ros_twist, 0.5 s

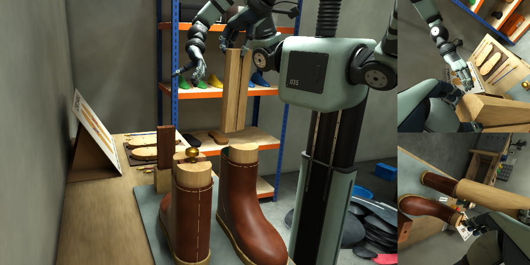R 471 -195 1182, 79 5 -61, -17 98 -14, 81, tips 13 -10 103, 18 89 104, 3 90 105, -11 90 102. L 431 -9 1275, 25 1 -97, -3 100 0, 33, tips 14 -18 105, 18 -64 105, 4 -63 105, -11 -58 102. Base. Camera 987 601 1325, -56 -77 -32, -82 58 3

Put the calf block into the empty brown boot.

right_twist: {linear: {x: 0.000, y: 0.001, z: 0.000}, angular: {x: 0.00, y: 0.00, z: 0.00}}
right_gripper: {position: 0.081}
right_thumb: {thumb_x: 0.000, thumb_y: 0.000, thumb_z: 0.000}
right_index: {index_x: 0.000, index_y: 0.000, index_z: 0.000}
right_middle: {middle_x: 0.000, middle_y: 0.000, middle_z: 0.000}
right_ring: {ring_x: 0.000, ring_y: 0.000, ring_z: 0.000}
left_twist: {linear: {x: 0.049, y: 0.096, z: 0.004}, angular: {x: -0.01, y: 0.00, z: -0.57}}
left_gripper: {position: 0.019}
left_thumb: {thumb_x: 0.000, thumb_y: 0.000, thumb_z: 0.000}
left_index: {index_x: 0.000, index_y: 0.000, index_z: 0.000}
left_middle: {middle_x: 0.000, middle_y: 0.000, middle_z: 0.000}
left_ring: {ring_x: 0.000, ring_y: 0.000, ring_z: 0.000}
cmd_vel: {linear: {x: 0.000, y: 0.000}, angular: {z: 0.000}}
